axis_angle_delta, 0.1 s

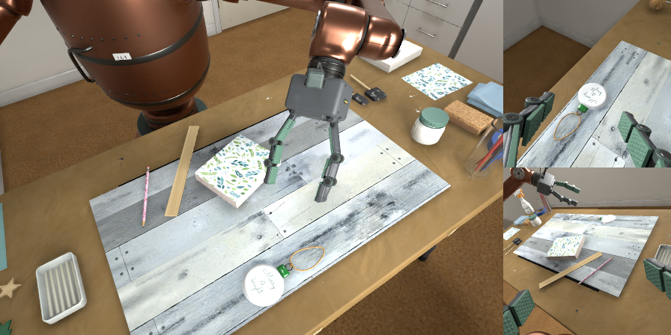R 511 -74 300, -2 88 -48, 99 -4 -11, 138. L 519 560 188, 71 -11 -69, -34 -92 -20, 90. Camera 846 586 626, -61 -19 -77, -24 97 -6

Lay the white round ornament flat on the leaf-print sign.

right position: 0.0 0.0 0.0; rotation: 0.73 0.39 0.57 0.1
left position: 4.5 1.1 -5.7; rotation: -0.48 0.20 -0.86 11.1; gripper: 8.7
